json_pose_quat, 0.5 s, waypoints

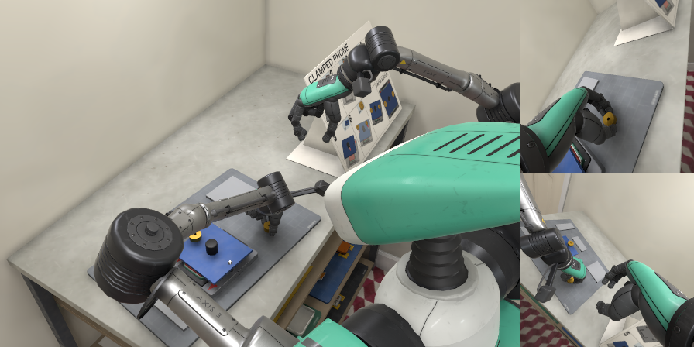R 468 -160 251, 1 0 -100, 84 54 1, 34, tips 15 22 124, 24 71 125, 6 72 125, -10 41 66, -21 39 60. L 496 -64 25, -1 0 -100, -89 45 1, 22, tips 15 -29 124, 23 -65 125, 6 -66 125, -10 -40 64, -21 -39 58. Base. Camera -58 425 795, 59 -49 -64, -65 -76 -1
{"right": {"position": [0.468, -0.160, 0.251], "rotation": [0.003, 0.481, 0.877, 0.003], "gripper": 0.034, "thumb": [0.015, 0.022, 0.124], "index": [0.024, 0.071, 0.125], "middle": [0.006, 0.072, 0.125], "ring": [-0.010, 0.041, 0.066], "little": [-0.021, 0.039, 0.060]}, "left": {"position": [0.496, -0.064, 0.025], "rotation": [0.003, 0.524, -0.852, -0.001], "gripper": 0.022, "thumb": [0.015, -0.029, 0.124], "index": [0.023, -0.065, 0.125], "middle": [0.006, -0.066, 0.125], "ring": [-0.010, -0.040, 0.064], "little": [-0.021, -0.039, 0.058]}, "base": [0.000, 0.000, 0.000]}

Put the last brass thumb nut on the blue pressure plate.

{"left": {"position": [0.496, -0.061, 0.072], "gripper": 0.006, "thumb": [0.016, -0.039, 0.121], "index": [0.022, -0.058, 0.123], "middle": [0.006, -0.060, 0.123], "ring": [-0.010, -0.040, 0.058], "little": [-0.021, -0.040, 0.053]}}
